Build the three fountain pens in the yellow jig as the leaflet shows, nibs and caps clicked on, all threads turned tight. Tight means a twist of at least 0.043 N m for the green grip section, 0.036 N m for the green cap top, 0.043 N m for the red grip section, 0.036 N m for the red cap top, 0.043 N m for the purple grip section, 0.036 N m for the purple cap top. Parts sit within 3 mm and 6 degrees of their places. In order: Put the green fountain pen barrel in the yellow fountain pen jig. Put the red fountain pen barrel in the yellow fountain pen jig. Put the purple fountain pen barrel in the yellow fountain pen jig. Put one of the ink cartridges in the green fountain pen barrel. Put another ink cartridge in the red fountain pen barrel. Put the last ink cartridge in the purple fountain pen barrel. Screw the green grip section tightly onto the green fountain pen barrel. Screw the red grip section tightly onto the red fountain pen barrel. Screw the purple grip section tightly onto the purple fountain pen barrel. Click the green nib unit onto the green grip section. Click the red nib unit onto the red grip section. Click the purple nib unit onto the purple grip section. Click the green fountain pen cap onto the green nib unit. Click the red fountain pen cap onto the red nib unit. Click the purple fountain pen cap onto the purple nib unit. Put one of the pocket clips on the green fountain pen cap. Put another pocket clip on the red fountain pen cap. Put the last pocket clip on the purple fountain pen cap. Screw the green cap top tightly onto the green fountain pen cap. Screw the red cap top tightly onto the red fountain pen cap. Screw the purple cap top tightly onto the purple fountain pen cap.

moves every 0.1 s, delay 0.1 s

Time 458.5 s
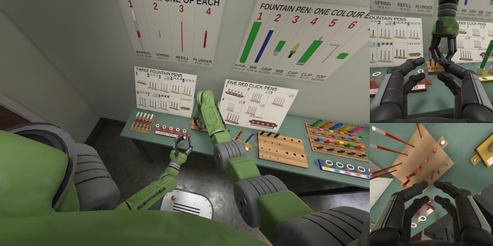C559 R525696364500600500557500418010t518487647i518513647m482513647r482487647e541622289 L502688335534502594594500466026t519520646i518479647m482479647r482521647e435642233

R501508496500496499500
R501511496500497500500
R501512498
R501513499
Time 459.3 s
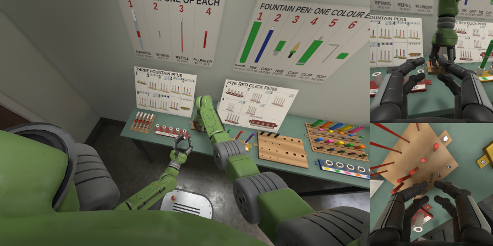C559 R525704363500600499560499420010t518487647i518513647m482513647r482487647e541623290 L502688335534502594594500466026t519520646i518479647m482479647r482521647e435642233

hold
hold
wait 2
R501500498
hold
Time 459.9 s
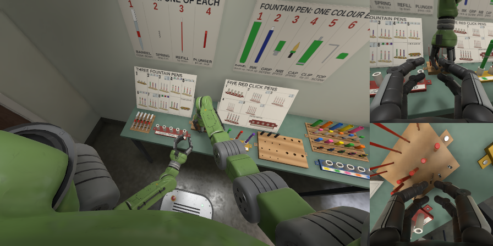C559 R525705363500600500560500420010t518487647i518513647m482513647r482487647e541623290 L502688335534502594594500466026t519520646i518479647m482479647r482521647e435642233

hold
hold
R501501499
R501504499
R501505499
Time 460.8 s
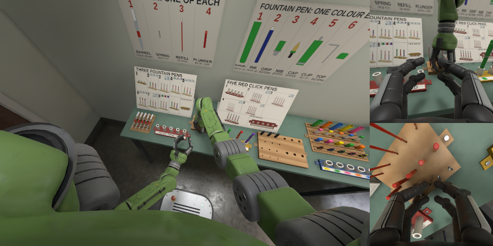C559 R526707364500600500559500419010t518487647i518513647m482513647r482488647e541622291 L502688335534502594594500466026t519520646i518479647m482479647r482521647e435642233

Rt500503500i500497500m500497500r500503500
Rt500506500i500495500m500495500r500505500
Ri500495500m500495500r500505500
Rt500499500i500495500m500494500r500505500
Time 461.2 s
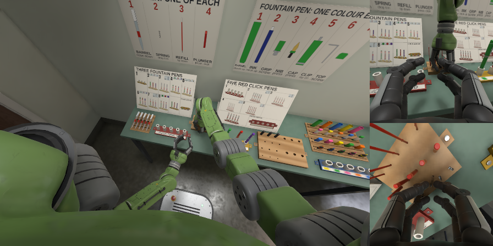C559 R525707364500600501558500419002t518491647i518510647m482510647r482491647e541622292 L502688335534502594594500466026t519520646i518479647m482479647r482521647e435642234

Rt500501500i500499500m500499500r500501500
Rt500505498i500495497m500495497r500506497
Ri500495497m500495497r500507497
Rt500505498i500495497m500495497
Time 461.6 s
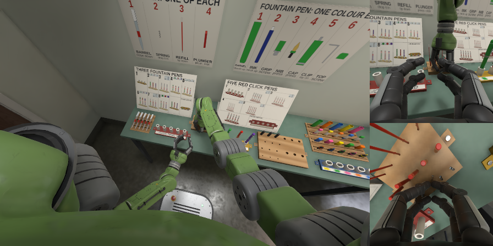C559 R525708364500600501558500419000t518495646i518505645m482506646r482493646e541622292 L502688335534502594594500466026t519520646i518479647m482479647r482521647e435642233

Ri500496499m500495498
Rt500502499
hold
hold
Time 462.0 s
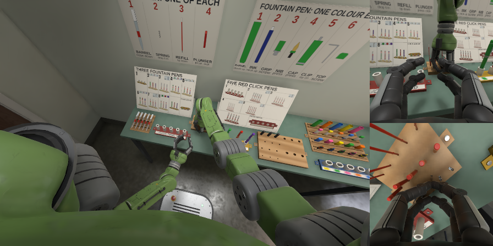C559 R526708364500600501558500419000t518497645i518504645m482506646r482494646e541622292 L502688335534502594594500466026t519520646i518479647m482479647r482521647e435642233

R500501497
R500500497
R500500496
R501501495
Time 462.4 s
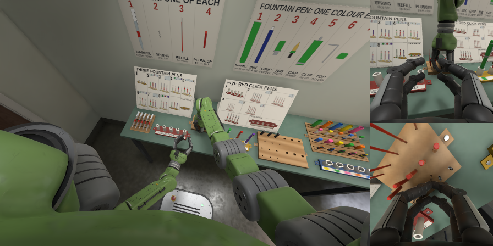C559 R525707364500600500558500419000t518497645i518504645m482506646r482494646e541622291 L502688335534502594594500466026t519520646i518479647m482479647r482521647e435642233

R500501495
R500501495
R501501494
R501501494
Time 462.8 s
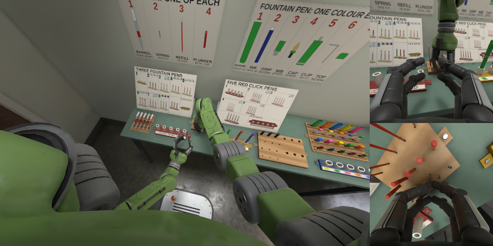C559 R525707363500600501558500419000t518495645i518506646m482506646r482494646e541623290 L502688335534502594594500466026t519520646i518479647m482479647r482521647e435642233

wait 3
Rt500502500i500496498m500497499r500504499
hold
R501500498i500497498r500503498
R501499499i500496498
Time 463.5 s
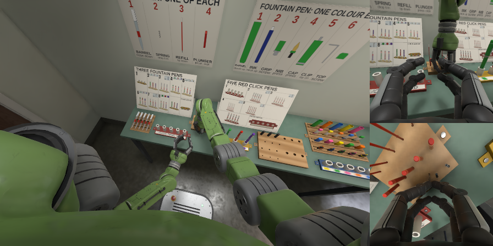C559 R525707362500600501558500419000t518495646i518507646m482507646r482494646e541624289 L502688335534502594594500466026t519520646i518479647m482479647r482521647e435642233

R501498499
R501496499t500500499i500497499m500498499r500502499
R500495499t500497500i500501500m500502500r500498500
R500495499t500493500i500506500m500506500r500494501
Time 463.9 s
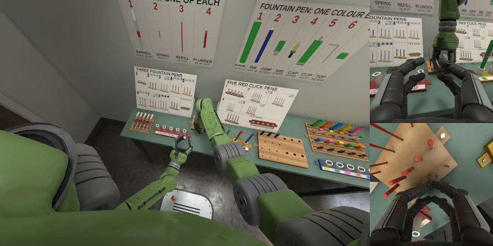C559 R526706362500600500558500419000t518494646i518508646m482507646r482493646e542624288 L502688335534502594594500466026t519520646i518479647m482479647r482521647e435642233

R500495500t500493501m500507501r500493501
R501496500
hold
Ri500501500m500501500
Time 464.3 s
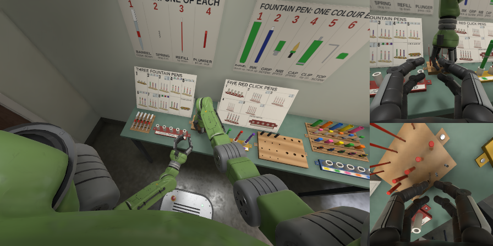C559 R526705362500600500558500419010t518487647i518513646m482513647r482487647e542624288 L502688335534502594594500466026t519520646i518479647m482479647r482521647e435642233

R500499499
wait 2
R501493498500497500500t500495500i500506500m500505500r500495500
R503487498500494500500t500489500i500511500m500511500r500489500
R508488498500493500500t500487500i500513500m500513500r500487500
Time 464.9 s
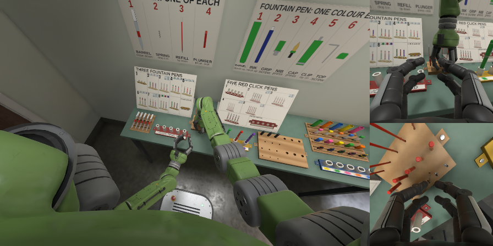C559 R526704362500600500560500420013t518485647i518515646m482515647r482485647e542624288 L502688335534502594594500466026t519520646i518479647m482479647r482521647e435642233

R512493497500493500500m500510500
R514497497500493500500
R515498498500493500500
R516500498500494500500
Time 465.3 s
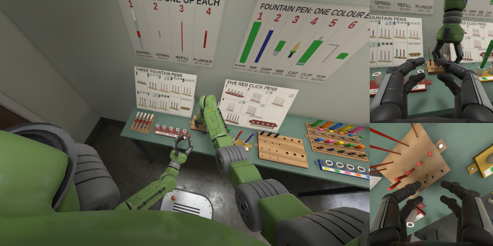C559 R531700361500600500569500427039t518472647i518527646m482528647r482472647e545626286 L502688335534502594594500466026t519520646i518479647m482479647r482521647e435642233

R515500498500494500500
R512502498500495500500
R509505498500496500500
R506508498
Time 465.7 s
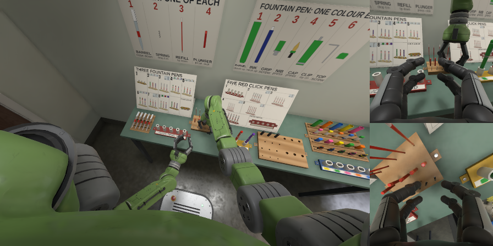C559 R536701361500600500574500433039t518472647i518528646m482528647r482472647e547626285 L502688335534502594594500466026t519520646i518479647m482479647r482521647e435642233

R503508499
R501508499
R500508499
hold
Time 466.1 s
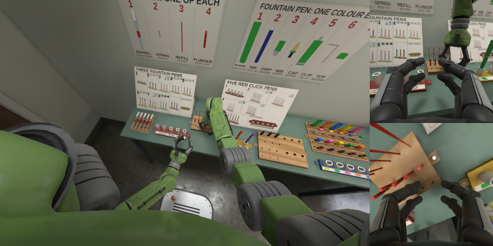C559 R537704361500600500575500434039t518472647i518528646m482528647r482472647e547626286 L502688335534502594594500466026t519520646i518479647m482479647r482521647e435642233

R500501499
hold
hold
hold
R501498500497493496500
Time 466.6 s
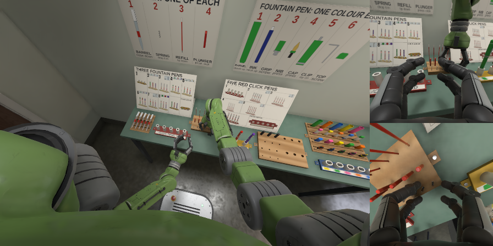C559 R537706361500600500575500434039t518472647i518528646m482528647r482472647e547626286 L502688335534502594594500466026t519520646i518479647m482479647r482521647e435642233

R503497501494485492500
R503496502494482491500
R502497502494482490500
R502497502494483489500
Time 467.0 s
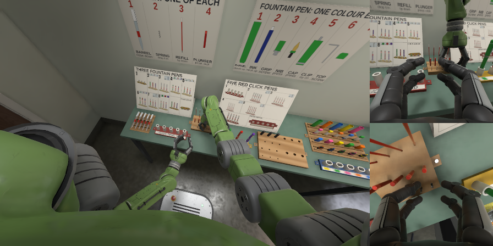C559 R539705361514599493588485454039t518472647i518528646m482528647r482472647e543620293 L502688335534502594594500466026t519520646i518479647m482479647r482521647e435642233

R502496502495483489500
R502496502496483489500
R501497501497484490500
R501499500499489494500
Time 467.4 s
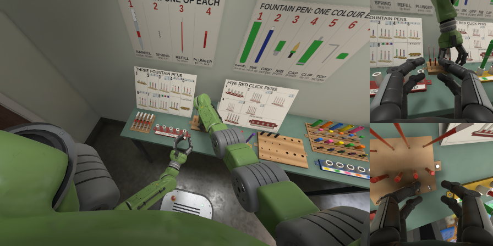C559 R540704363529595492592470476039t518472647i518528646m482528647r482472647e539615298 L502688335534502594594500466026t519520646i518479647m482479647r482521647e435642233

R500502499500496498500
R501503499
R501503499
hold
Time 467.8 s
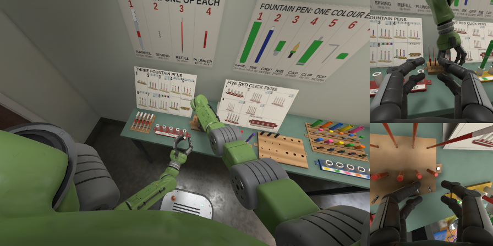C559 R540705363533594494592466482039t518473647i518528646m482528647r482472647e537613300 L502688335534502594594500466026t519520646i518479647m482479647r482521647e435642233

hold
R499500498t500499500
R498500498
R498500498t500498500
R498500498
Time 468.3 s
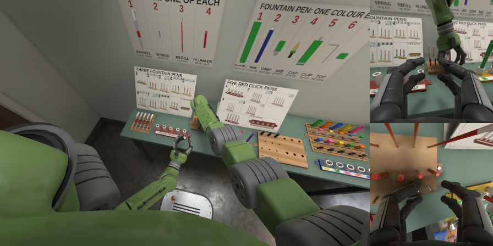C559 R540705363533594494592466481038t518474646i518528646m482528647r482472647e536613300 L502688335534502594594500466026t519520646i518479647m482479647r482521647e435642233

R497499498t500497501
R497499498t500496501
R498500498
R498500498
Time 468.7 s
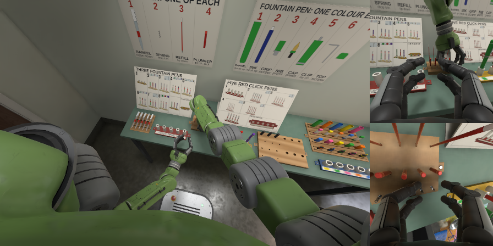C559 R538705363533594494592466481038t518473646i518528646m482528647r482472647e536612300 L502688335534502594594500466026t519520646i518479647m482479647r482521647e435642233

R498500498t500496501
R498500498
hold
Rt500496501
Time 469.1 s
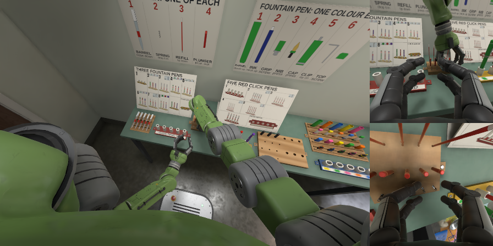C559 R537705363533594494592466481038t518473646i518528646m482528647r482472647e535612300 L502688335534502594594500466026t519520646i518479647m482479647r482521647e435642233

Rt500495501
hold
hold
hold
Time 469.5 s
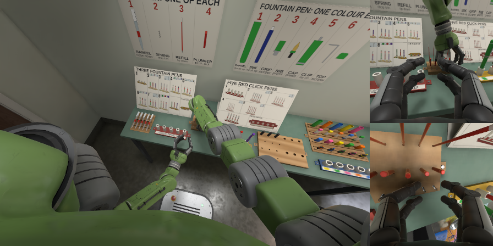C559 R537705363533594494592467481039t518473646i518528646m482528647r482472647e535612300 L502688335534502594594500466026t519520646i518479647m482479647r482521647e435642233

hold
Lt500503501i500498500m500497501r500503501
Rt501495501 Lt500516504i500485503m500485504r500515504
Lt500533505i500466504m500466504r500534504
Rt500495502 Lt500541501i500455500m500456500r500544500
